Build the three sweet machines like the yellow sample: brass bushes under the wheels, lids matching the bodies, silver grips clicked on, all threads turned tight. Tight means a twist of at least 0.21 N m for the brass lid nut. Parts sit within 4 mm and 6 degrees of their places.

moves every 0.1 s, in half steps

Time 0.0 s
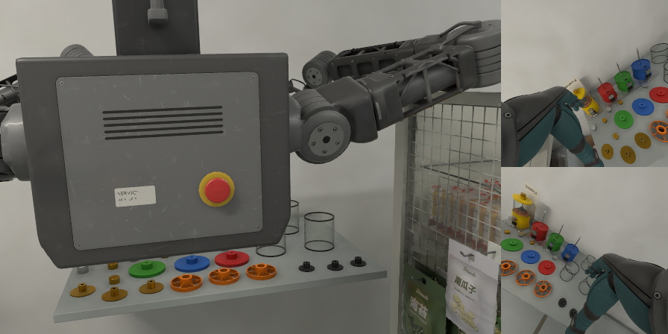C510 R532539542501600500478500598096t515488623i521606624m504606625r487607622e600487452 L401532537500600499522499402096t515512623i521394624m504394625r487393622e340520461

hold
R502486492
R505466476
R510438459
R513416443
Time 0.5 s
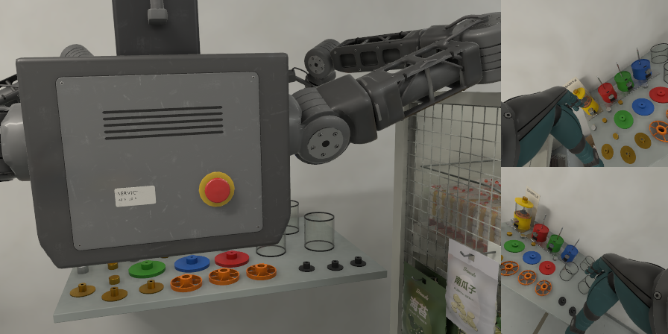C510 R533530537501600500478500598096t515488623i521606624m504606625r487607622e600485447 L401532537500600499522499402096t515512623i521394624m504394625r487393622e340520461

R516400435
R516396431
R516398433e496488436
R516402435
R513416445
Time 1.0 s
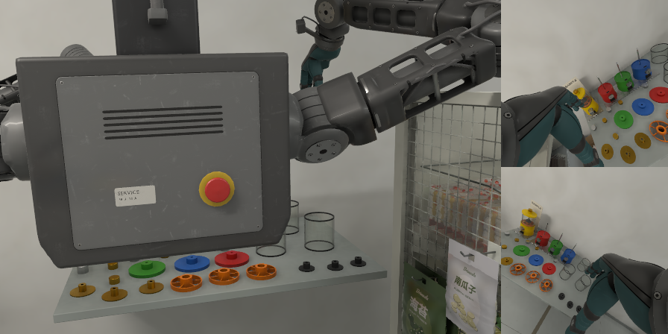C510 R537505520500600500478500598096t515488623i521606624m504606625r487607622e599482430 L401532537500600499522499402096t515512623i521394624m504394625r487393622e340519461

R510436459
R505464476
R503486490
hold
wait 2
L502502500
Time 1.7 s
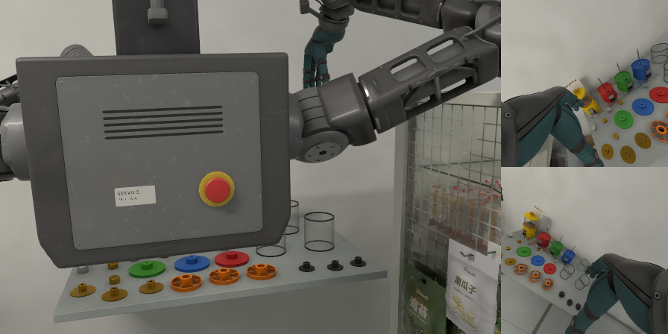C510 R538499515500600500478500597096t515488623i521606624m504606625r487607622e598482427 L401532537500600499522499402096t515512623i521394624m504394625r487393622e340519461

L504510500500504500500
L508520502500506500500e504522502
L512530503498510500500e508534504
L518540503498512500500e510544505
L520548503500516500500e510550501
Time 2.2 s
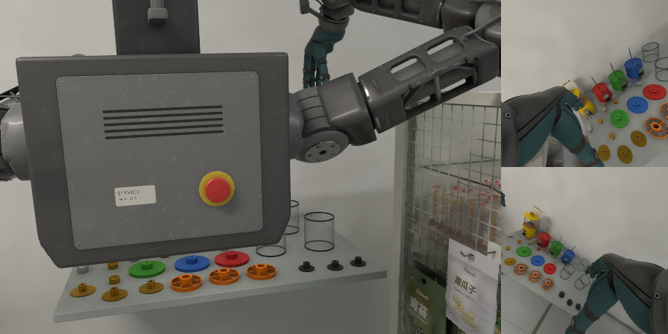C510 R538499515500600500478500597096t515488623i521606624m504606625r487607622e598482427 L404539538500600498514498401096t515512623i521394624m504394625r487393622e341525462

L522558501500518500500e510560497
L526564499500518500500e518570497
L526568497500518500500e520574493
L526572495500520500500e521578485
L523574491500520498500e521582477
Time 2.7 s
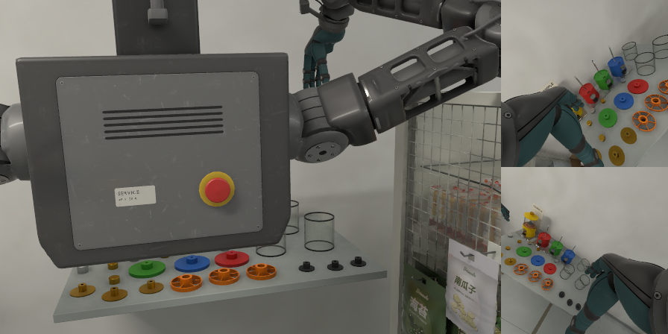C510 R538499515500600500478500597096t515488623i521606624m504606625r487607622e598482427 L410556537500600498497498400096t515512623i521394624m504394625r487393622e346542460

L521576487500518498500e526584471
L519576485502516498500e528586465
L517576483502514498500e528582459
L513574481502512498500e531578454
L507570480502510500500e531572450
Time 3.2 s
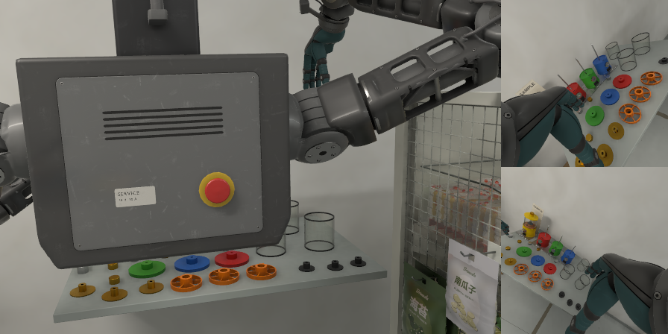C510 R538499515500600500478500597096t515488623i521606624m504606625r487607622e598482427 L415574533502600500485500401096t515512623i521394624m504394625r487393622e352563451

L503568478502510500500e531566448
R500500500 L499564476500508502500e529558448
L497558476e527550449
L495550478500504502500e525540451
L495544480e522534455
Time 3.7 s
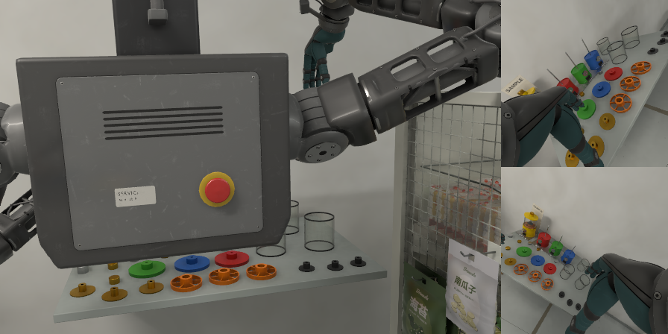C510 R538499515500600500478500597096t515488623i521606624m504606625r487607622e598482427 L414589527501600500479500402096t515512623i521394624m504394625r487393622e359577438

L495534482500502502500e518526463
L495526486e514520473
L497518490e509512482
Le505506490
hold
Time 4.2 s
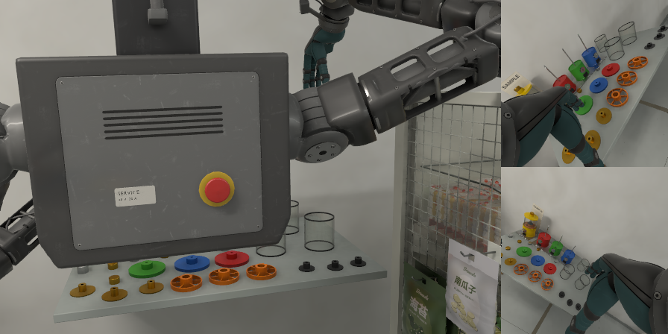C510 R538499515500600500478500597096t515488623i521606624m504606625r487607622e598482427 L413594524500600500479500402096t515512623i521394624m504394625r487393622e362582431

L500500500
hold
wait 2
R500494500 L500494500
R500482500e498480498 L500482500e500484500
R500468500e498464498 L500468502e500468500
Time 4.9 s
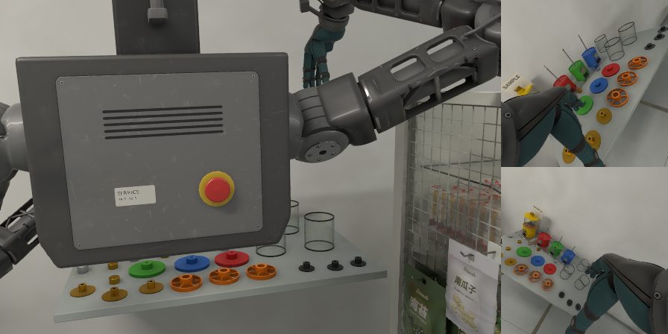C510 R538497515500600500478500597096t515488623i521606624m504606625r487607622e598481427 L413593524500600500479500402096t515512623i521394624m504394625r487393622e362581431

R500456500e498452498 L500456502e500454500
R500448500e498452502 L500448500e500454504
R500446500e498452502 L500446500e500454504
R500452500e500454502 L500450500e500456502
R500456500e500456500 L500456500e500456500
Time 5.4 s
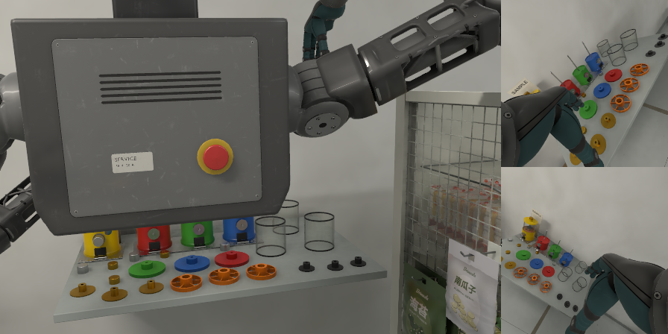C510 R538486515500600500478500597096t515488623i521606624m504606625r487607622e598469427 L413581525500600500479500402096t515512623i521394624m504394625r487393622e362569432

R500456500e500456502 L500456500e500456500
R500456500e500456500 L500456500e500456500
R500456500e500456500 L500456500e500456500
R500458500e500456500 L500458500e500456500
R500456500e500456502 L500456500e500456500
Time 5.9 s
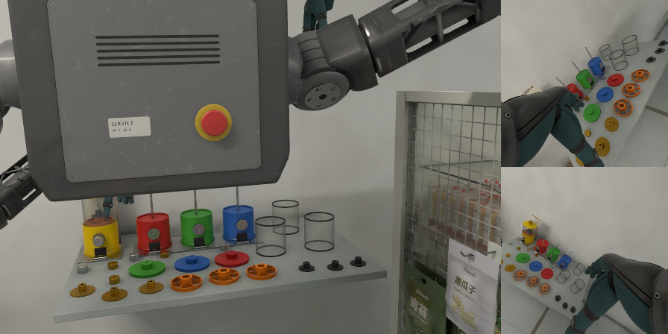C510 R538474515500600500478500597096t515488623i521606624m504606625r487607622e598457427 L413569524500600500479500402096t515512623i521394624m504394625r487393622e362558432

R500456500e500454502 L500456500e500456500
R500456500e500454500 L500456500e500456500
R500458500e500456500 L500458500e500456498
R500462500e500458500 L500462500e500456496
R500470500e502462498 L500472500e500460494
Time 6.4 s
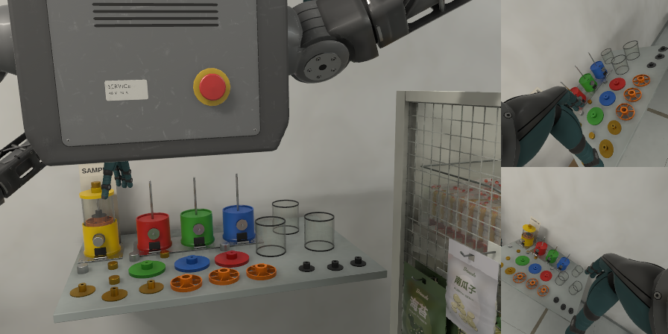C510 R538463515500600500478500597096t515488623i521606624m504606625r487607622e598446427 L413558525500600500479500402096t515512623i521394624m504394625r487393622e362547432

R500484500 L500484500e500476496
hold
hold
hold
hold
hold
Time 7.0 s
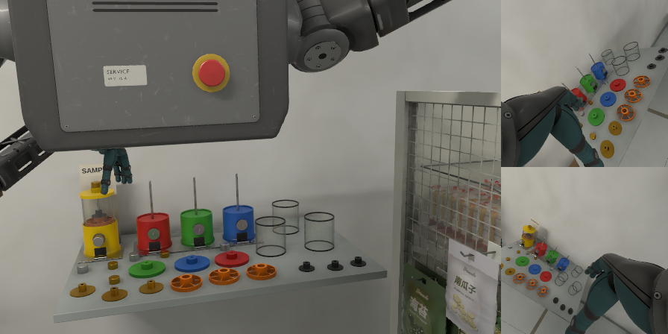C510 R538461515500600500478500597096t515488623i521606624m504606625r487607622e598444426 L413556525500600500479500402096t515512623i521394624m504394625r487393622e362544431

L500500500 B501500500
B506500499
B516500498
B527500497
B537500495
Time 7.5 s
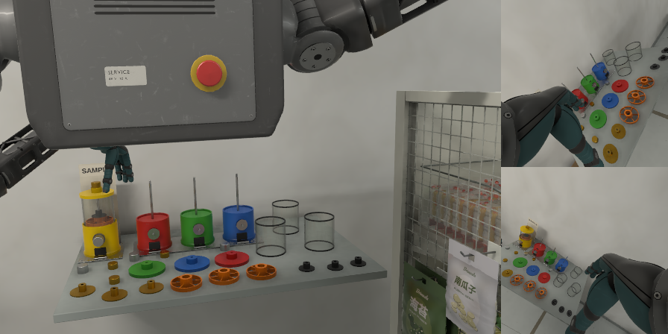C510 R537461522500600500478500598096t515488623i521606624m504606625r487607622e597444431 L412556532500600500478500402096t515512623i521394624m504394625r487393622e361544437

B546500494
B554501493
B561501493
B567501492
B571501491
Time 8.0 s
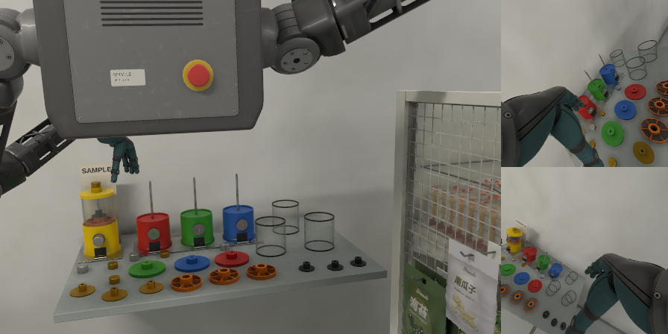C510 R533461549500600500481500598096t515488623i521606624m504606625r487607622e591444455 L409556562500600500475500403096t515512623i521394624m504394625r487393622e356544466

B573502490
B574503490
B573503491
B571503491
B567504492
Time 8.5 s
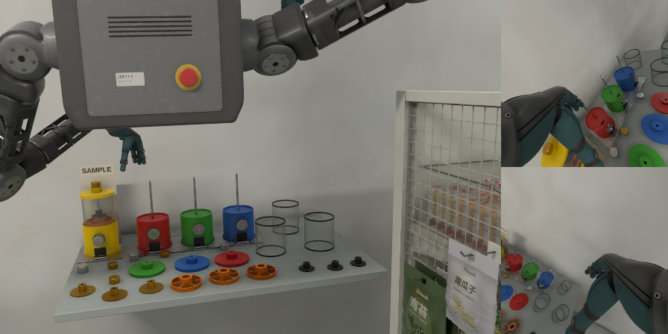C510 R529461582500600500484500599096t515488623i521606624m504606625r487607622e584444487 L405556600500600500472500404096t515512623i521394624m504394625r487393622e349544506

B562504492
B555504493
B548503494
B539503495
B529502496
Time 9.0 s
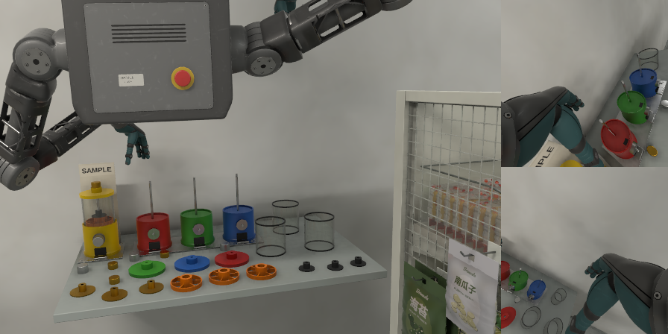C510 R525461605500600500486500599096t515488623i521606624m504606625r487607622e578444510 L402556625500600500470500405096t515512623i521394624m504394625r487393622e343544535

B519502497
hold
hold
hold
hold
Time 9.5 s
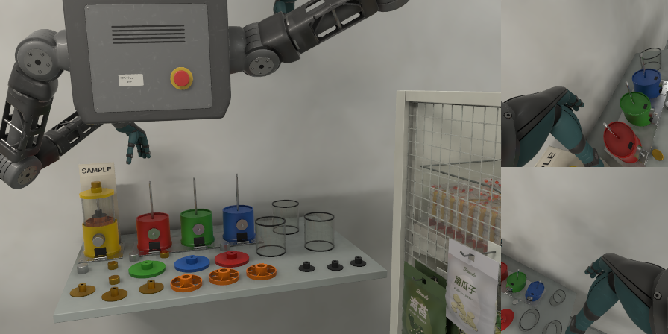C510 R525461608500600500487500599096t515488623i521606624m504606625r487607622e577444514 L402556628500600500470500405096t515512623i521394624m504394625r487393622e342544540

hold
hold
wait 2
R500502502
R502508508500498500500
R503514514e509512521
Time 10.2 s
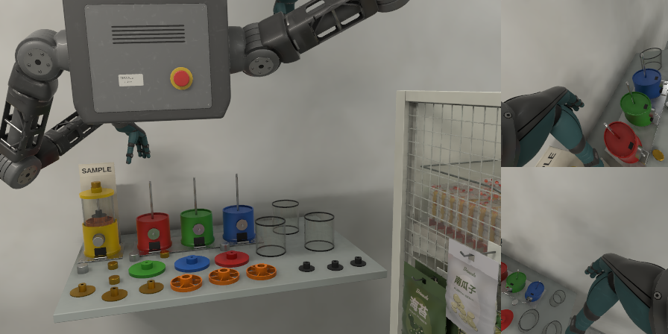C510 R525462609501600500486500599096t515488623i521606624m504606625r487607622e577444514 L401556628500600500470500405096t515512623i521394624m504394625r487393622e342544540

R503520520498496498500e514520531
R503528526498494498500e516524539
R502536534498492498500e516526543
R502542538498492498500e517534549
R500550542498492498500e517542557
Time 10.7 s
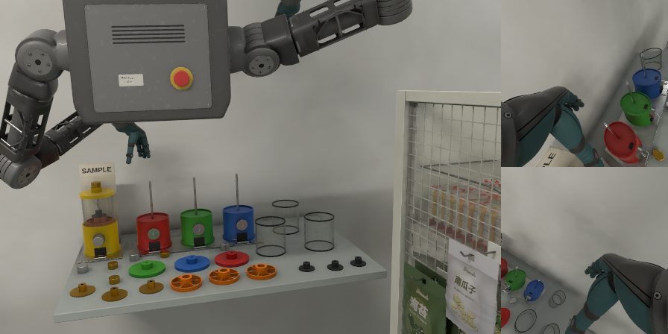C510 R526470617502600498480503598096t515488623i521606624m504606625r487607622e581450524 L401556628500600500470500405096t515512623i521394624m504394625r487393622e342544540

R495558546498492498500e519552559
R491566550498490498500e514558567
R487576551498488496500e512566567
R481582553498488496500e506570570
R475588551498488498500e500578572
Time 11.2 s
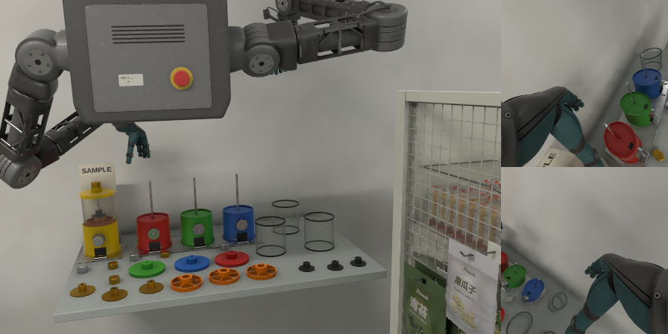C510 R523489629505600496471505596096t515488623i521606624m504606625r487607622e584465541 L401556628500600500470500405096t515512623i521394624m504394625r487393622e342544540

R467594548498488498500e494590568
R459596546500488498500
R452600541500488500500
R444602535500488500500e469600558
R436602529500490500500e463604552
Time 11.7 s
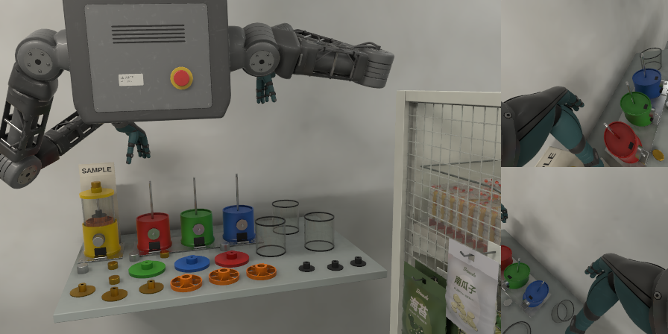C510 R511514640506600496461506592096t515488623i521606624m504606625r487607622e580489557 L402556628500600500470500405096t515512623i521394624m504394625r487393622e342544540

R429602522500490500500e455606546
R423596516502490500500e448602537
R419592508502490502500e442600529
R416586501502490502500e439596521
R416578495502492502500e435590512
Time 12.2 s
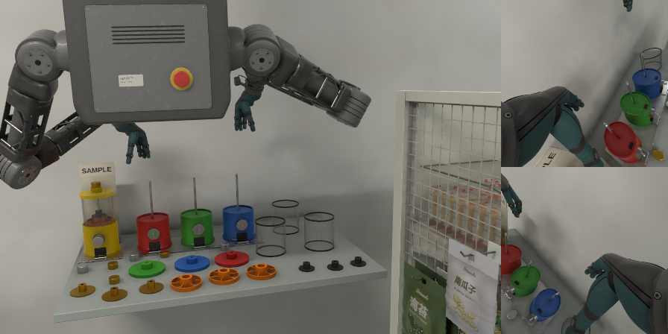C510 R491537643505600497453505588096t515488623i521606624m504606625r487607622e567515567 L401556628500600500470500405096t515512623i521394624m504394625r487393622e342544540

R414570491502492502500e434584506
R417564487502494504500e432576502
R421556484502494504500e434570496
R425544482502494504500e436562494
R431536480e440554491
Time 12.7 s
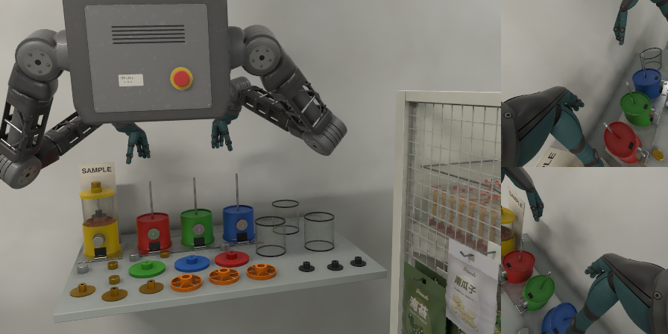C510 R470551640502600498448503585096t515488623i521606624m504606625r487607622e550534567 L401556628500600500470500405096t515512623i521394624m504394625r487393622e342544540

R437530483502498502500e444546491
R445524483502498502500e451538489
R453518485502498502500e459532490
R463512488502498502500e466524490
R470510490e474518491
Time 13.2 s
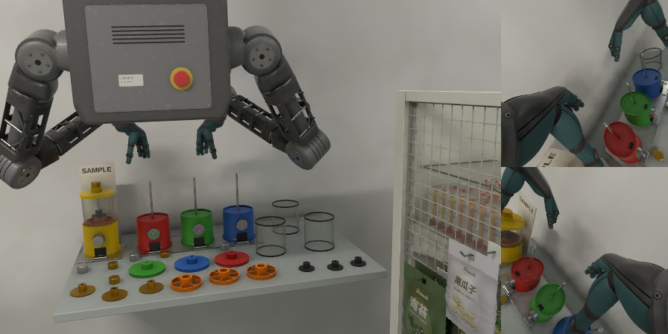C510 R458556636501600500447501585096t515488623i521606624m504606625r487607622e538543565 L401556628500600500470500405096t515512623i521394624m504394625r487393622e342544540

R480506493e482512493
R488502495500500502500
hold
R500500500
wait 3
Li499500500m500513500r500505501
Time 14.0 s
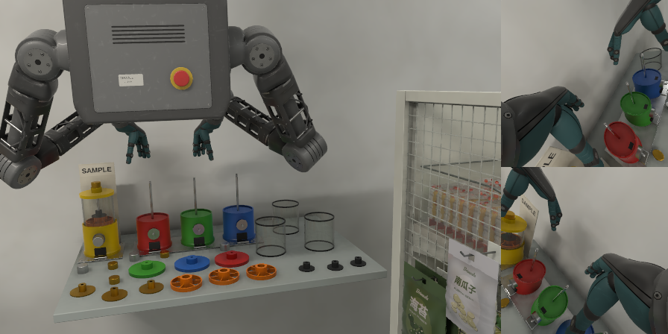C510 R456556635500600500447500585096t515488623i521606624m504606625r487607622e536544564 L401556628500600500470500405096t515512623i521394624m504394625r487393622e342544540

Li497500500m500539491r500528499
Li495500500m501556468r501560477
Li495500500m502546454r502559452
Lm502523460r505534448
Lm501506479r502508467
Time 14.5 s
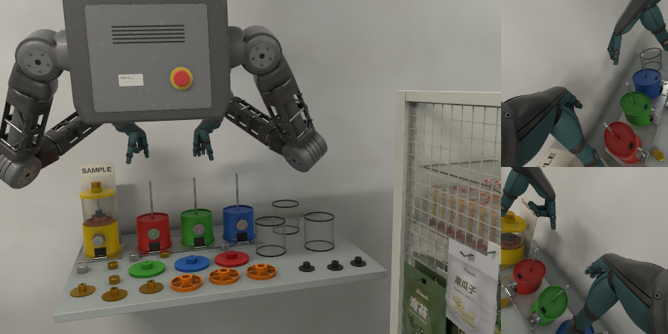C510 R456556635500600500447500585096t515488623i521606624m504606625r487607622e536544564 L401556628500600500470500405072t515512623i515395624m506455582r490460579e342544540

Lr500501491
Lr500500497
Lm500500499
Ri499500500m500490500r500497501
Ri497500500m500466493r500476499
Ri495500500m501445471r501442481
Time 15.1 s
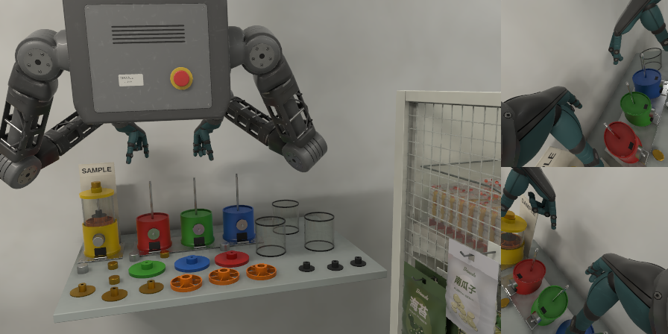C510 R456556635500600500447500585091t515488623i519606624m504582622r487591622e536544564 L401556628500600500470500405072t515512623i515395624m506456574r490460567e342544540

Ri495500500m502451457r502440455
Rm502473461r503462450
Rm501492479r502489466
Rm501498493r501499485
Rm500500495
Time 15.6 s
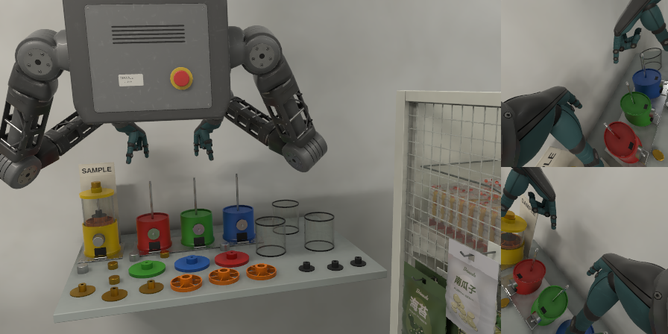C510 R456556635500600500447500585072t515488623i515605624m506543578r490540568e536544564 L401556628500600500470500405072t515512623i515395624m506456574r490460567e342544540

Rm500500496r500501497
hold
hold
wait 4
R493516482498496502500t500505502i500490502
R486534461496492504500t500512502i500483502
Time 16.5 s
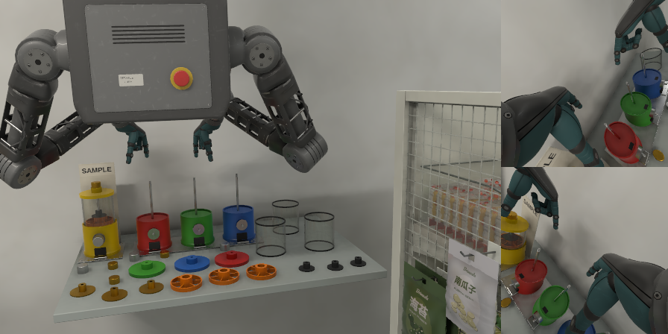C510 R455557635499600500446500584070t515489623i515603624m506544574r490541566e536545563 L401556628500600500470500405072t515512623i515395624m506456574r490460567e342544540

R479558437494490506500t500511501i500484501
R474568422492488508500t500512500i500489500
R471578414489486509500t500509500i500489500
R471580412489486509500t500511500i500488500
R471580412491486510500t500511500i500489500
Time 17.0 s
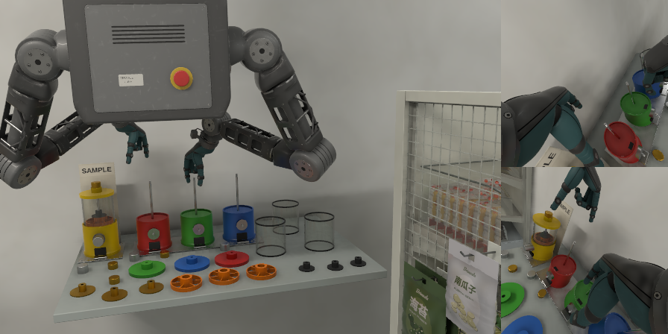C510 R448576613493599491436502577037t515508625i515578626m506544574r490541566e540548549 L401556628500600500470500405072t515512623i515395624m506456574r490460567e342544540

R469580410491486510500t500510500i500495500
R469580410489486511500t500510500i500497500
R471580412489486511500t500504500i500492499
R471580412489486509500t502520496i503475494m500500497r500500498
R469580412491486510500t500505499i500495499m500500499r500499500
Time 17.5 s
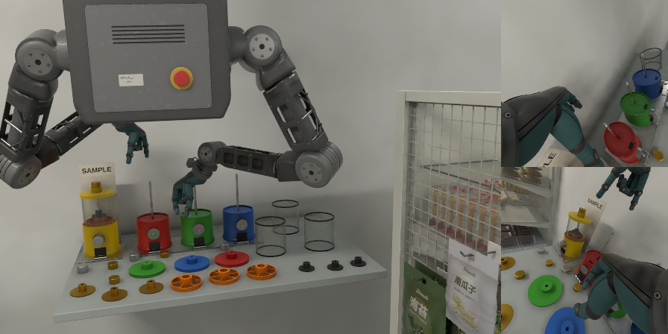C510 R440597591486597481427502568010t516526623i517559623m506544573r490541565e542549536 L402556628500600500470500405072t515512623i515395624m506456574r490460567e342544540

R469580412489486509500t499499500i499508501m500500501
R471580412489486509500r500500501
R469580412489486509500
R469580412491486510500
R471576416491486510500
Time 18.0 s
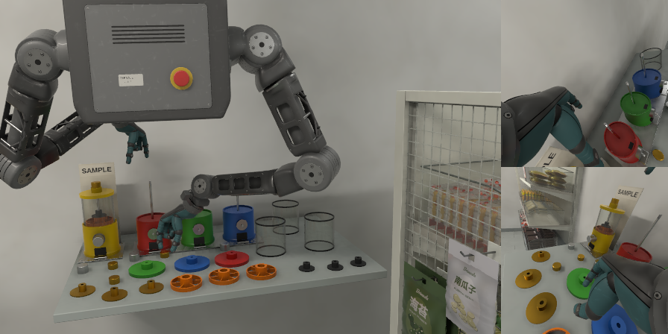C510 R431617568481594471419501559023t515521624i515573625m506544574r490540566e539550528 L401556628500600500470500405072t515512623i515395624m506456574r490460567e342544540

R474570422491486510500
R479556441494490508500
R484540459496494506500
R493520478
R498506492498498500500
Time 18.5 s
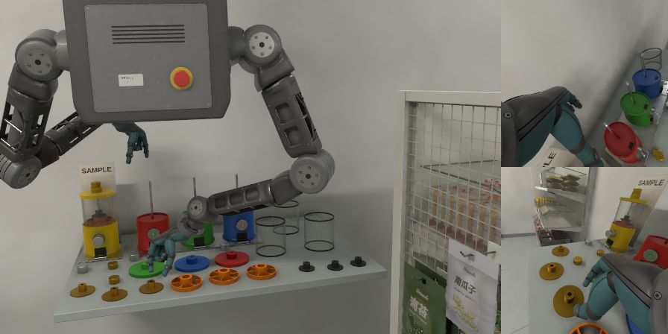C510 R427627556478592466415499553023t515520624i515573625m506544574r490540566e536552527 L401556628500600500470500405072t515512623i515395624m506456574r490460567e342544540

R500500500
hold
hold
hold
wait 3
R491504489
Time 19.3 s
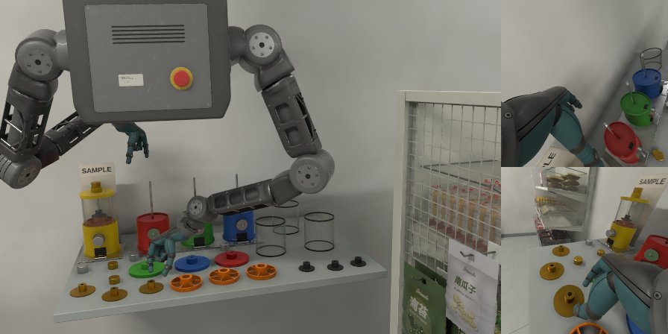C510 R427627556479592466415500553023t515520624i515573625m506544574r490540566e536552528 L401556628500600500470500405072t515512623i515395624m506456574r490460567e342544540

R481510477t500501500
R476520469t501507499i501494499m500500499r500500499
R483526473t500505500i500496500m499500500r499500500
R491528485t500504500i500496500m500500501r499500500
R498524496t500502501i500498501m500500501r500500501
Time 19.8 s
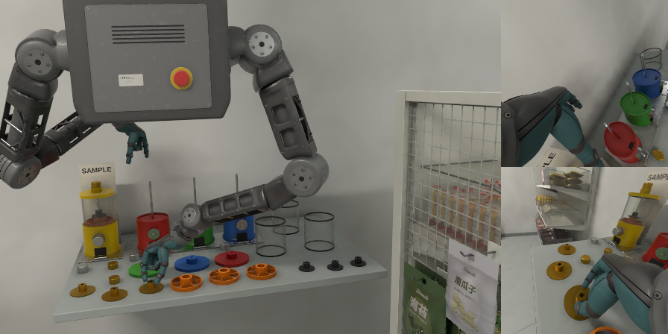C510 R423632551479592466415500553016t515525624i515569625m506543574r490540566e532554525 L401556628500600500470500405072t515512623i515395624m506456574r490460567e342544540

R500514500t500503500i500496500
Rt500504500i500495500
Rt500505500i500495500
Ri500495500
Rt500499500i500495500
